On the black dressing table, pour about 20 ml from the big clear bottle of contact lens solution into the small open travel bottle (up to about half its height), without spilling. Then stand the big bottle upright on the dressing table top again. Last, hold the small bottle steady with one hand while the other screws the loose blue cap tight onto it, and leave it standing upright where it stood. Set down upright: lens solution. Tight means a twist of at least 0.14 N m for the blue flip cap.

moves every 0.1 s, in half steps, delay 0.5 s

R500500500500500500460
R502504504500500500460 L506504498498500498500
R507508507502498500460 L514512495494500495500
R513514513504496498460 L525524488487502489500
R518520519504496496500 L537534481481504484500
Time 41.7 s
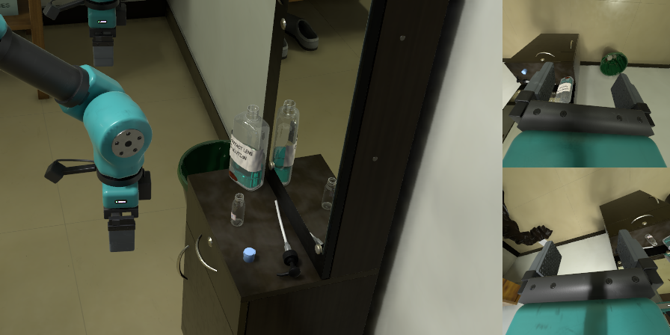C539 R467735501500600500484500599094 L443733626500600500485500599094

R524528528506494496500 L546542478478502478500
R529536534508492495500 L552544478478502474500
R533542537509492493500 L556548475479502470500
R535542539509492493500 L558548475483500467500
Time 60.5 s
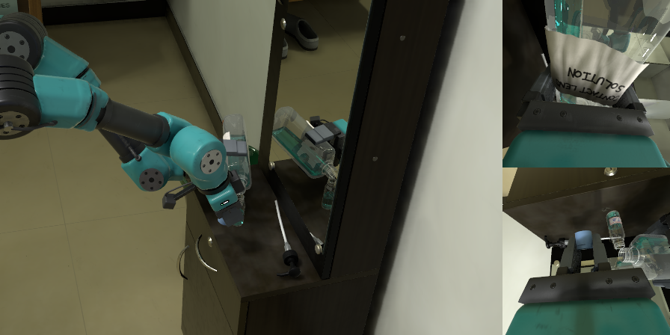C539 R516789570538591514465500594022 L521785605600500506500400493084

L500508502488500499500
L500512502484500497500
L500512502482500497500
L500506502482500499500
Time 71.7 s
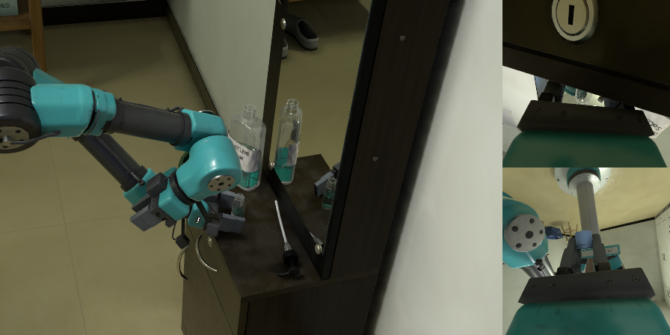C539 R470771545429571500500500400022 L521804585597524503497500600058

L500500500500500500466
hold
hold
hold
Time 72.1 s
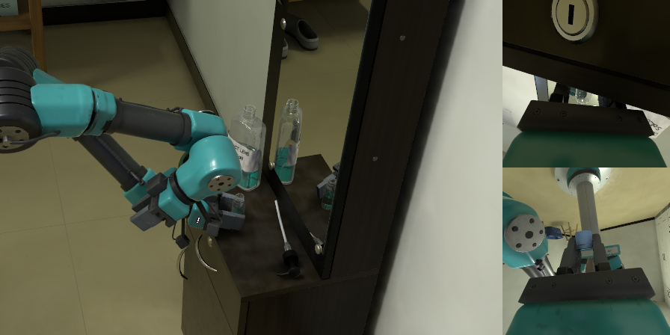C539 R470771545429571500500500400022 L521804585597524503497500600039

hold
hold
hold
hold
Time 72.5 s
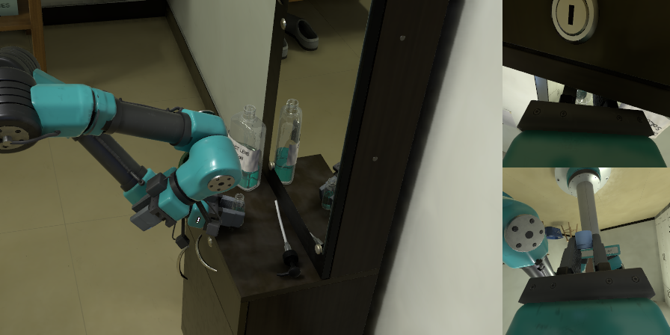C539 R470771545429571500500500400022 L521804585597524503497500600026

L498498500
L496494498
L488488497500504500500
L473484494500508500500
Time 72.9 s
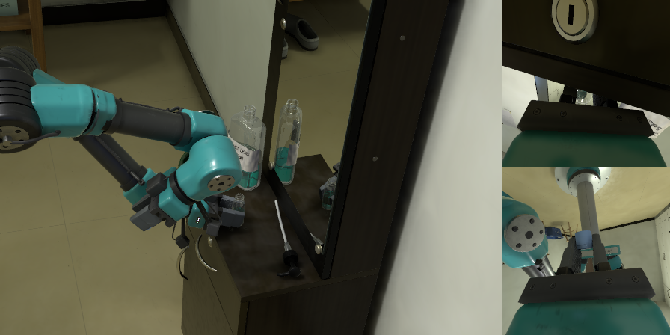C539 R470771545429571500500500400022 L521804585597524503497500600026

L451484490500514500500
L430488484500520500500
L416490481500526500500
L408494478500530500500
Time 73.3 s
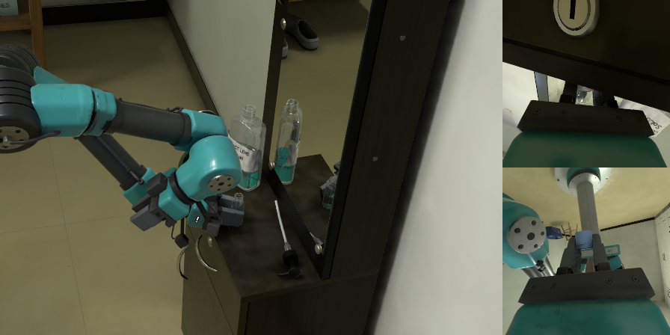C539 R470771545429571500500500400022 L520803585597524502497500600026

R498500502500498500500 L402496476500532500500
R497500508500496500500 L402496474500532500500
R490502527500490500500 L404496476500532500500
R482506546500482500500 L402496478500532498500
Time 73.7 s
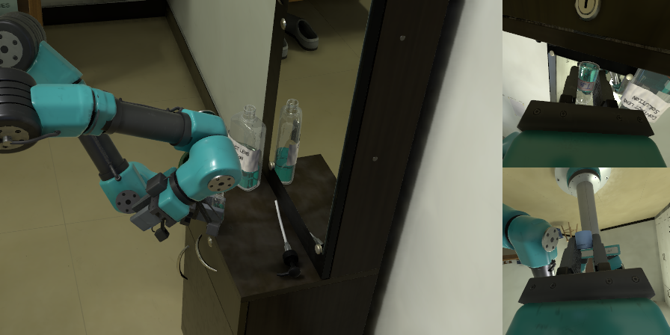C539 R470771545429571500500500400022 L508800582596525491509500600026

R473508566500474500500 L408498479498530498500
R471510581500470500500 L416498479498528500500
R469512583500470500500 L437498485500522500500
R470514577500472500500 L457498490500514500500
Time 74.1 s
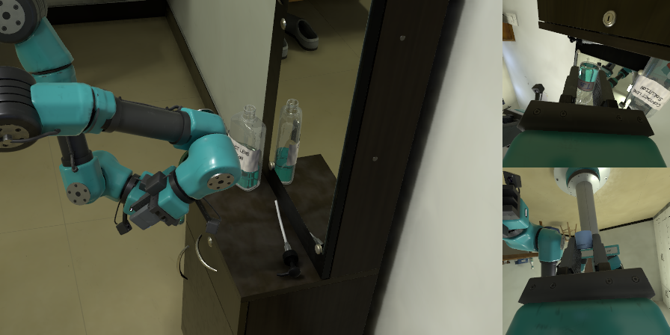C539 R468771547429571497504500400022 L484798576591525466535500594026

R479516558500480500500 L479500494500508500500
R485520539500488500500 L494500499
R494516519
R497510508502498500500
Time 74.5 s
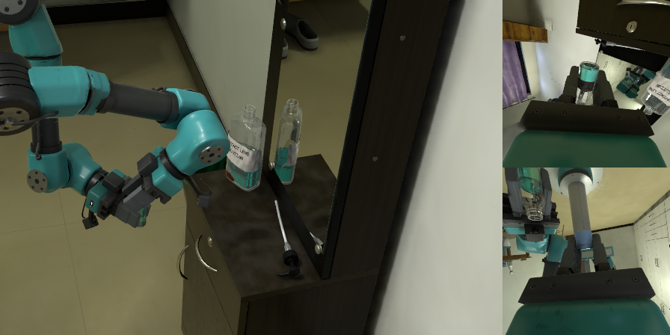C539 R463773561431571484522500403022 L467797572583525451551500586026

R500504502
R500502502
hold
hold
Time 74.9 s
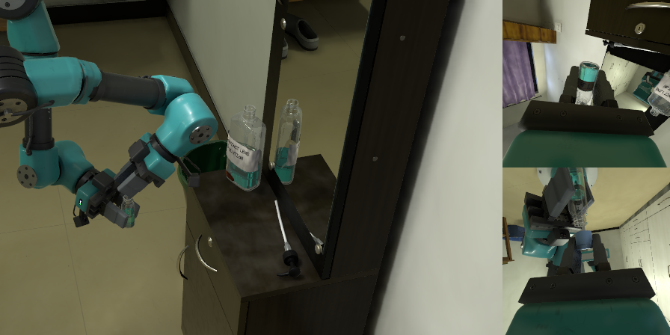C539 R458777572434571475535500406022 L463797571581525446555500583026

hold
R500502498
R498502498
R498504496
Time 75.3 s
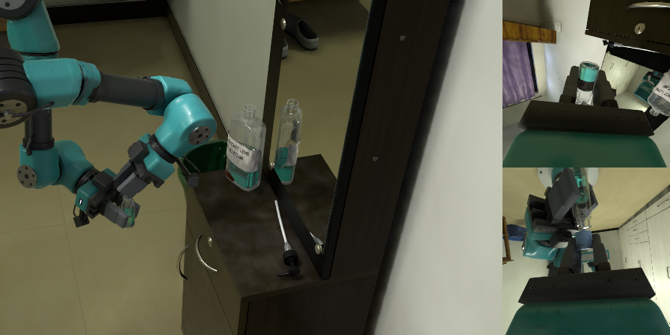C539 R458778573434571475535500406022 L463797571581525446555500583026

R498506496
R498510498
R498510500
R500512500
